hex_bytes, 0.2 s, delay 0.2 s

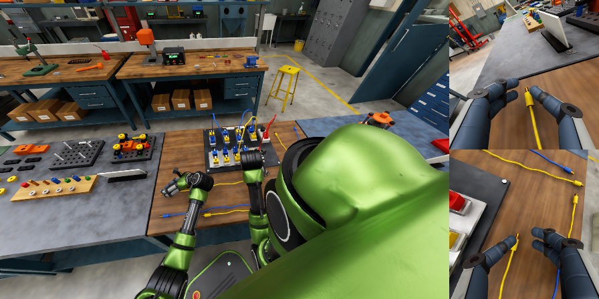R 186 645 418, 55 83 8, 48 -24 -84, 24, tips 0 -21 146, 12 20 147, -12 20 146. L -290 684 342, -88 44 -17, 1 38 92, 17, tips 0 17 146, 12 -17 147, -12 -17 147. Base. Head -38 48. Camera 732, 0 75 66, 100 0 0

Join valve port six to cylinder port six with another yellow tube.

800800800800800800CF98008008008008008008008008007A3837827800800800E03800800800800800800800800800800800800800800
